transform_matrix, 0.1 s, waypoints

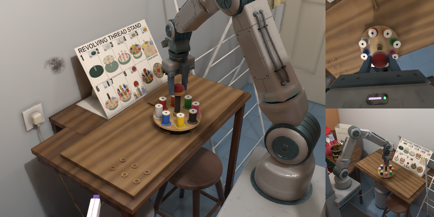R 492 -200 950, -1 -1 -100, -41 -91 1, 47. Camera -14 781 1580, 42 -73 -54, -86 -50 0
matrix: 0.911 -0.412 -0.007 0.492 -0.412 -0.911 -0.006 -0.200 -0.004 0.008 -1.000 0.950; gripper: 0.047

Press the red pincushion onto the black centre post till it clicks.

matrix: 0.911 -0.412 -0.007 0.493 -0.412 -0.911 -0.006 -0.201 -0.004 0.008 -1.000 0.947; gripper: 0.037
